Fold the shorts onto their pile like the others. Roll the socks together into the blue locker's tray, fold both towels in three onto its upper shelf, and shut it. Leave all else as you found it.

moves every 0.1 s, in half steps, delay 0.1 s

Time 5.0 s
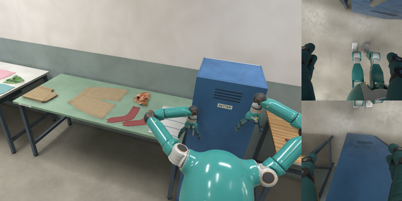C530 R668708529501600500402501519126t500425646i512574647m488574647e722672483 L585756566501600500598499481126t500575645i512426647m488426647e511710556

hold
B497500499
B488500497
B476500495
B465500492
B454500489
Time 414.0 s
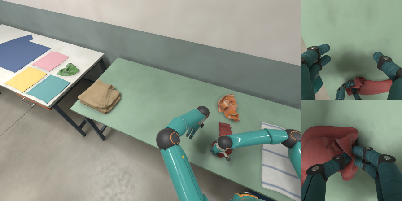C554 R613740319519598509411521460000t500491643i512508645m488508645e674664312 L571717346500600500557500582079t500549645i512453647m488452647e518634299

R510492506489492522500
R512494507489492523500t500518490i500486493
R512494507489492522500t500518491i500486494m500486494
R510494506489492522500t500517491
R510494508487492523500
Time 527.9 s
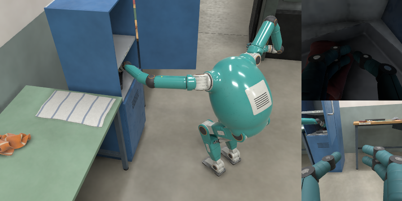C541 R687825772402500521521501598038t500472646i512527647m488527647e710759751 L396839731424550542548499588004t500511645i512491647m488490647e487806648

L498490480
L498492480
L497492482502500501500
L497492482501500503500
L498492480501500503500
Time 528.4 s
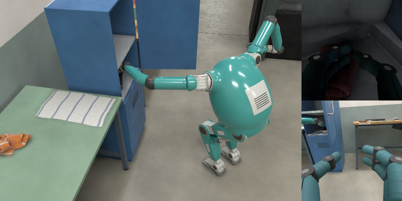C541 R687825772402500521521501598038t500472646i512527647m488527647e710759751 L395836726423548542548500588004t500511645i512491647m488490647e486804642

L497494477
L495494476
L497496477
L497496477
L497496477
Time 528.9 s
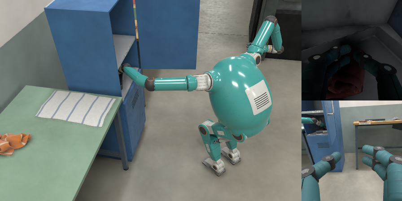C541 R687825772402500521521501598038t500472646i512527647m488527647e710759751 L395835720423547543548500588004t500511645i512491647m488490647e486802636

L495494476
L497498477
L498500480
L499502483
L499500483
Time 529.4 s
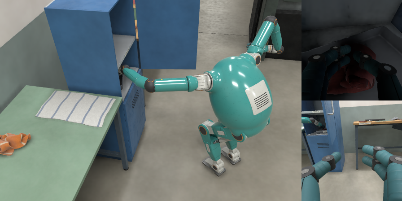C541 R687825772402500521521501598038t500472646i512527647m488527647e710759751 L394835714423547543548500588004t500511645i512491647m488490647e486801631

L498502480
L498502480
L497504482
L499506483
L498508485
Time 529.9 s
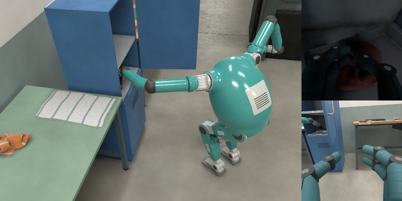C541 R687825772402500521521501598038t500472646i512527647m488527647e710759751 L393835709423547543548500588004t500511645i512491647m488490647e486800626

L498504485
hold
L499502497
hold
hold
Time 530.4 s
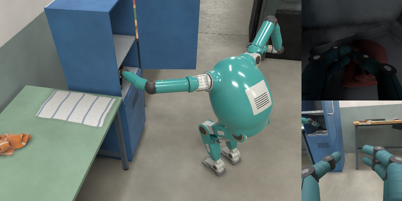C541 R687825772402500521521501598038t500472646i512527647m488527647e710759751 L393836707423547543548500588004t500511645i512491647m488490647e487799625

L502486501501500503500
L504472505503500507500
L506464506503500507500
L506468510504500505500e501486498
L506478529
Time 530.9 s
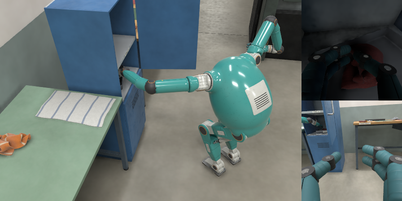C541 R687825772402500521521501598038t500472646i512527647m488527647e710759751 L394830708421543544548499588004t500511645i512491647m488490647e487797624

L508492549
L509500559
L507498558
L509498559
L509500559
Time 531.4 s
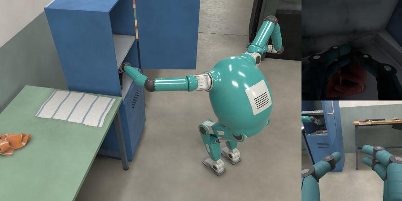C541 R687825772402500521521501598038t500472646i512527647m488527647e710759751 L396828721421543544548499588004t500511645i512490647m488490647e486801636

L506506552498500499500
L504510549497500498500
L503512546498500496500
L501514545498500496500
L501514545498500496500
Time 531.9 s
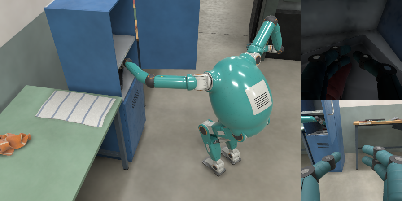C541 R687825772402500521521501598038t500472646i512527647m488527647e710758751 L397830735422545543548500588004t500511645i512490647m488490647e488804651

L502514543498500496500
L500518528498500496500
L497524512499500495500
L497528505499500495500
L499528506499500495500
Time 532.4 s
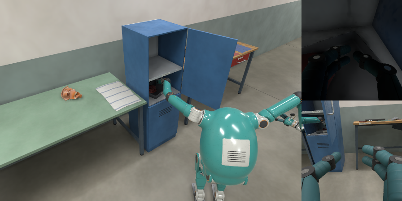C536 R770766577437500577577501563038t500472646i512527647m488527647e775700546 L526777736467549581593499538004t500511645i512490647m488490647e549747614

L503528506494500499500
L503526506494500499500
L501516504
hold
hold
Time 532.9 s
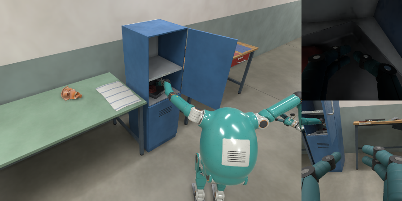C536 R770766577437500577577501563038t500472646i512527647m488527647e775700546 L526783737468553579593500538004t500511645i512490647m488490647e554749617

hold
L493500495
L489500492
L484500488
L484500488
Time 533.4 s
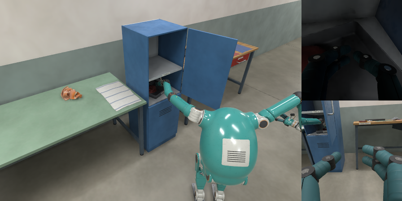C536 R770766577437500577577501563038t500472646i512527647m488527647e775700546 L524783736468553579592500538004t500511645i512490647m488490647e551749615

L484498490
L484498490
L486500488
L484500488
L484500490
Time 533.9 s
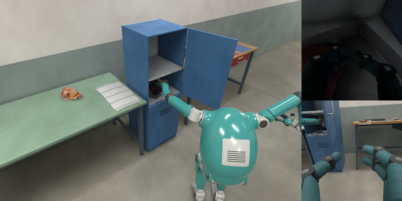C536 R770766577437500577577501563038t500472646i512527647m488527647e775700546 L520783733468553579592500538004t500511645i512490647m488490647e546749612

L484500490
L484500488
L486500488
L484498490
L484500490
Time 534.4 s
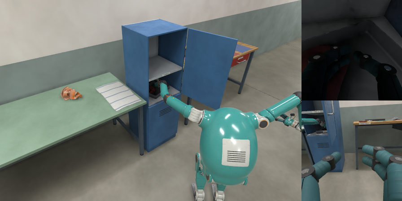C536 R770766577437500577577501563038t500472646i512527647m488527647e775700546 L515783729468553579593500538004t500511645i512490647m488490647e541748609

L486500490
L486500490
L491500493
hold
hold
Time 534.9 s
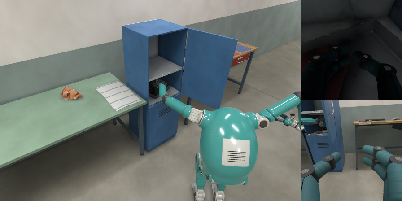C536 R770766577437500577577501563038t500472646i512527647m488527647e775700546 L513783728468553579593500538004t500511645i512490647m488490647e539748607

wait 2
L497498496
L493498491
L490498489
L492500489
L492498489
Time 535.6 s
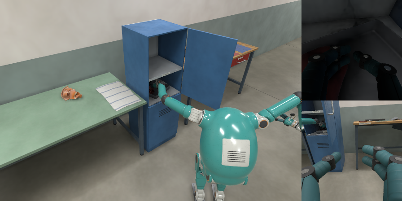C536 R770766577437500577577501563038t500472646i512527647m488527647e775700546 L511783725468553579592500538004t500511645i512490647m488490647e536748605

L492498489
L492500489
L492500489
L492498489
L493498491
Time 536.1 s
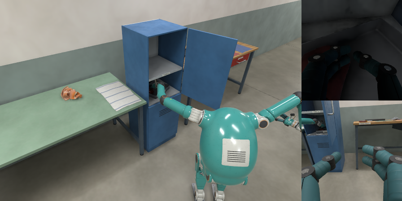C536 R770766577437500577577501563038t500472646i512527647m488527647e775700546 L510782723468553579593500538004t500511645i512490647m488490647e533747602

hold
L498500498
hold
hold
L504492497502500502500t500508500i500491500m500492500
L507482495504500501500t500517500i500483500m500483500
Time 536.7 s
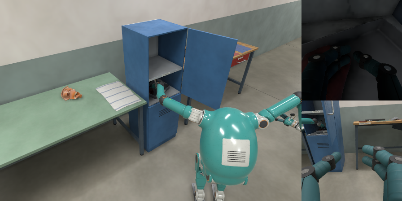C536 R770766577437500577577501563038t500472646i512527647m488527647e775700546 L509781722468552579593500538011t500515646i512487647m488487647e532746601

L509478493506500501500t500517500i500483500m500483500
L507478493507500503500t500511500
L507478495507500503500
L509480493504500501500
L518482481502500502500
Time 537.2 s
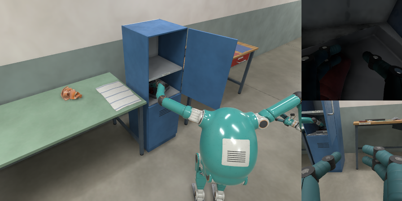C536 R770766577437500577577501563038t500472646i512527647m488527647e775700546 L511776720467548581592499538039t500529646i512472647m488472647e528744597

L526482470
L527482464
L529484462
L529484464
L531484461
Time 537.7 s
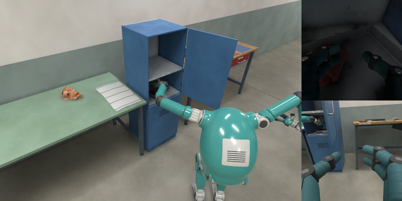C536 R770766577437500577577501563038t500472646i512527647m488527647e775700546 L520770709466547582592500538040t500529646i512472647m488472647e522740589

L533488449498502498500
L535490434496502499500
L534492428496502499500
L536492428496502499500
L536492428496502499500
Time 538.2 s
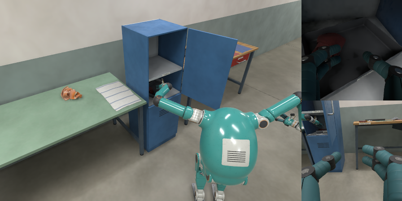C536 R770766577437500577577501563038t500472646i512527647m488527647e775700546 L529768691468549581593500537040t500529646i512472647m488472647e517731577

L536494428493502497500
L534494428493502497500
L533494435496502499500
L521496461498502498500
L508498487
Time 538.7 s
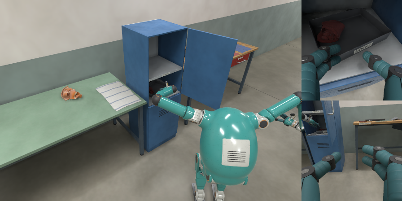C536 R770766577437500577577501563038t500472646i512527647m488527647e775700546 L537766676470552580594499535040t500529646i512472647m488472647e515721567

hold
L498500500498500500500
hold
hold
L519492479496506499500t500504500i500496500m500496500
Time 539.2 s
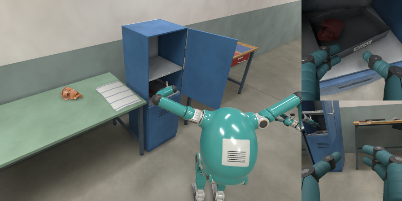C536 R770766577437500577577501563038t500472646i512527647m488527647e775700546 L537766676471553579594500535040t500529646i512472647m488472647e515720567

L539484458490512497500t500512500i500488500m500488500
L547478449488514498500t500514500i500486500m500486500
L548480451487514496500t500511500e499478468
L546480451487514496500i500494500
L546480453487514496500
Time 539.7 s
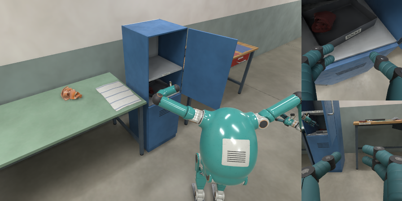C536 R770766577437500577577501563038t500472646i512527647m488527647e775700546 L549761663482562577597500523068t500543646i512458647m488458647e516713559

L558480466486514498500
L572480480486514498500m500499500
L581480488484516498500
L579480491484514498500
L579478489484514498500
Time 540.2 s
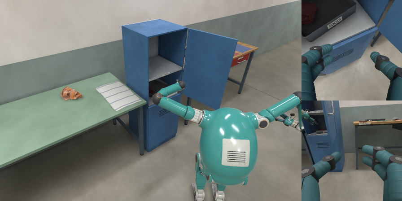C536 R770766577437500577577501563038t500472646i512527647m488527647e775700546 L568756657493572569600500510069t500544646i512457647m488457647e516719567

L579478489484514500500
L579478491484514500500e528534585
L579480491484514498500
L579478489486516498500
L571480490486514500500
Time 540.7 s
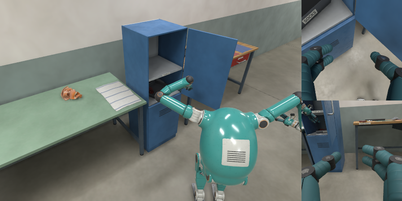C536 R770766577437500578578501563038t500472646i512527647m488527647e775700547 L591750654503582558600500495069t500544646i512457647m488457647e525727590

L544488494490508499500
L516496498
L502500500
hold
L500500502
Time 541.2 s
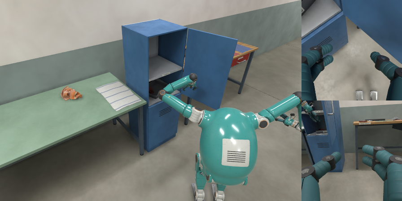C536 R770766577437500577577501563038t500472646i512527647m488527647e775700547 L597749653505584554600500492069t500544646i512457647m488457647e529728596

R500494500502500500500e502494500 L498492500e500498500
R500482500e501484496 L498480500502500500500e502492502
R500470498e499470492 L500470500e504482501
R500460498e497460490 L500460498e506474501
R500450500e495452491 L500450498e507466503
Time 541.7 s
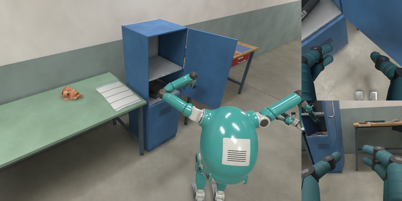C536 R770759576437500578578500563038t500472646i512527647m488527647e775694545 L596740652505584555600499492069t500544646i512457647m488457647e530725596

R500448500e495450491 L500448500e506462501
R500452500e496452488 L500452502e506462501
R500452502e496454488 L500452500e504460499
R500458500e498458488 L500458500e504462497
R500460500e500460488 L500460500e502464498
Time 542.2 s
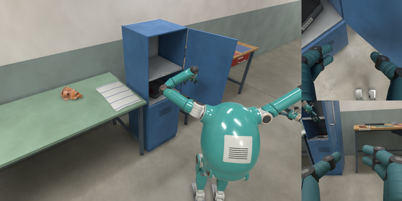C536 R770747577437500577577500563038t500472646i512527647m488527647e773681542 L596728652505584555600500492069t500544646i512457647m488457647e531714596

R500460500502500500500e500460486 L500458500502500500500e501462496
R500458500e498458486 L500456500e501460496
R500460500e500460488 L500462500e504462497
R500458500e500456486 L500460500e503460495
R500456500e501454482 L500458500e503456495
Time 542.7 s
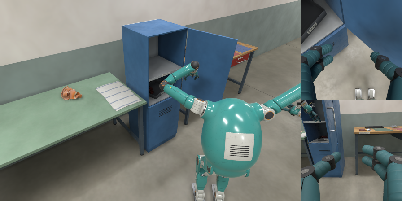C536 R770734577437499577577499563038t500472646i512527647m488527647e773669539 L596716653505583555600500492069t500544646i512457647m488457647e532703595

R500456500e501454480 L500456500e503456493
R500458500e501454478 L500456500e503456493
R500462500e503458477 L500462500e503458492
R500470500498500500500e509464475 L500472500e501460490
R500482500e510474474 L500486500498500500500e499470490
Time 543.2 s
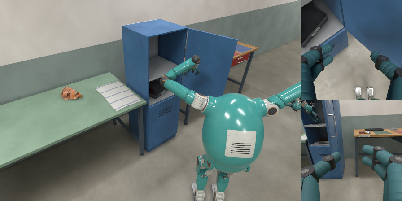C536 R770724577437499577577500563038t500472646i512527647m488527647e774658532 L596706653505583555600500492069t500544646i512457647m488457647e532692593

R500494500498500500500 L500498502
L500506502498500500500
hold
hold
R500498500
